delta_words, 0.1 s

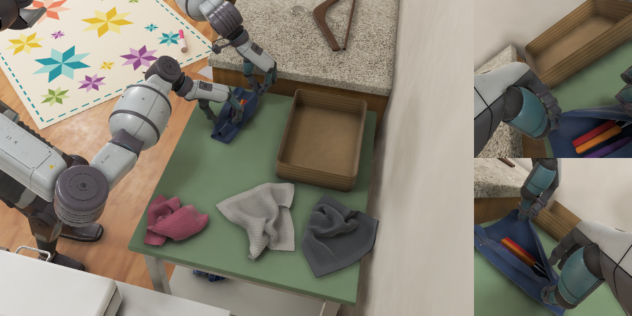R -46 1031 1057, 26 96 -1, 96 -26 -6, 44, tips 21 26 153, 30 90 155, 6 91 154. L 65 1007 1167, 0 100 0, -96 0 28, 0, tips 23 -51 151, 31 -69 154, 7 -64 152. Camera 1079, 0 76 65, 100 1 0

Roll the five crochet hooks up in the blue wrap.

R right 4 down 3 tipaway 0 open 1t500500500i500500500m500500500 L right 0t502478491i498519492m500505497
